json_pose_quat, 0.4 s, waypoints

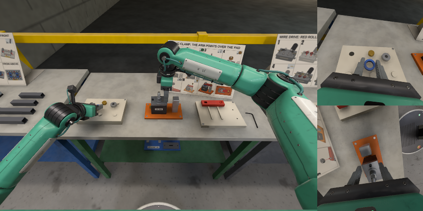R 620 -37 943, -1 0 -100, -99 12 1, 53. L 598 313 889, 79 -15 -60, -18 -98 1, 32. Base. Head 0 46. Camera 135 2 1374, 69 0 -72, 0 -100 0
{"right": {"position": [0.620, -0.037, 0.943], "rotation": [0.005, 0.665, -0.747, -0.003], "gripper": 0.053}, "left": {"position": [0.598, 0.313, 0.889], "rotation": [0.043, 0.890, -0.079, 0.447], "gripper": 0.032}, "base": [0.000, 0.000, 0.000], "head": [0.000, 0.802]}

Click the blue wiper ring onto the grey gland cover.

{"right": {"position": [0.622, -0.088, 0.950], "rotation": [0.037, 0.798, -0.600, 0.046]}, "left": {"position": [0.605, 0.229, 0.949], "rotation": [0.083, 0.880, -0.159, 0.441], "gripper": 0.001}}
